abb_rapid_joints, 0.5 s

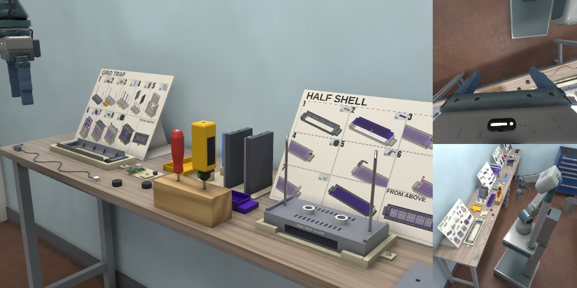R joints -52 -34 -91 127 -40 59 -15, 256 -299 297, 0 0 -100, 0 100 0, 110. Torso joints 590. Base. Camera 95 -1317 442, 52 82 -26, 84 -54 -1
MoveAbsJ [-52.4,-33.8,-91.4,127.4,-40.5,58.9,-15.4], vmax, fine, tool0;
g_MoveTo 110.0;
Set_torso [590.2];
Set_base [0.0,0.0,0.0];

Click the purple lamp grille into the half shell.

MoveAbsJ [-52.2,-33.7,-91.1,127.6,-40.4,58.8,-15.4], vmax, fine, tool0;
Set_base [49.7,5.3,12.4];
